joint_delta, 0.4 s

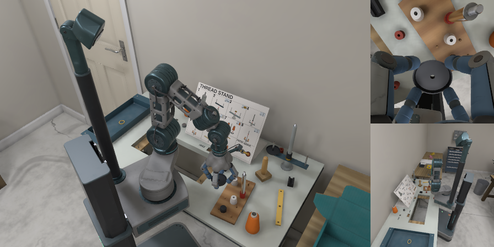R joints -46 105 -3 138 0 45 82, 306 -96 153, 0 0 -100, -78 -62 0, 62, tips 0 -40 157, 41 0 157, 0 42 157, -41 0 157. Torso joints 578. Base. Camera -223 -793 1206, 37 67 -65, 84 -53 -7

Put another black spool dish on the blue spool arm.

R499496501499501500504485t500510498i485501496m500484495r514501496 B514500481
